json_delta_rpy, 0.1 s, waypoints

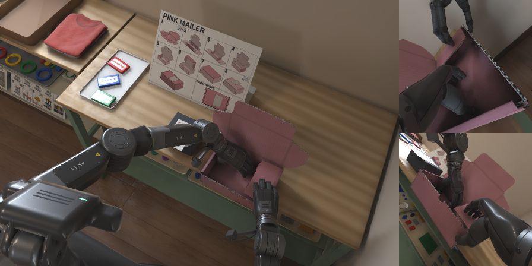R 493 -215 811, 47 13 -88, 77 43 47, 64, tips 16 8 124, 21 88 126, 4 87 125, -13 83 122, -28 84 110. L 580 -87 757, 18 -1 -98, 0 100 -1, 83, tips 15 2 124, 21 -96 126, 4 -96 126, -12 -97 121, -27 -96 107. Base. Camera -8 -250 1924, 48 24 -84, 47 -88 1

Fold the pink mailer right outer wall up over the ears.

{"right": {"position": {"x": 1.7, "y": 0.0, "z": -0.7}, "rotation": {"roll": 0.2, "pitch": -0.5, "yaw": 0.0}, "grip": 0.52, "thumb": {"thumb_x": -0.5, "thumb_y": 3.7, "thumb_z": 0.0}, "index": {"index_x": -0.2, "index_y": -2.0, "index_z": 0.1}, "middle": {"middle_x": 0.0, "middle_y": -0.5, "middle_z": 0.0}, "ring": {"ring_x": 0.0, "ring_y": 0.3, "ring_z": 0.0}, "little": {"little_x": -0.3, "little_y": 0.8, "little_z": -0.5}}, "left": {"position": {"x": -2.0, "y": 2.6, "z": -10.7}, "rotation": {"roll": 1.5, "pitch": 0.1, "yaw": -0.2}, "grip": 0.86, "thumb": {"thumb_x": 2.9, "thumb_y": 1.2, "thumb_z": 0.0}, "index": {"index_x": 1.2, "index_y": 4.6, "index_z": 0.6}, "middle": {"middle_x": 0.1, "middle_y": 0.7, "middle_z": 0.0}, "little": {"little_x": -0.3, "little_y": -1.6, "little_z": -0.1}}, "base": {"forward": 0.0, "left": -0.2, "turn_left": 0.0}}
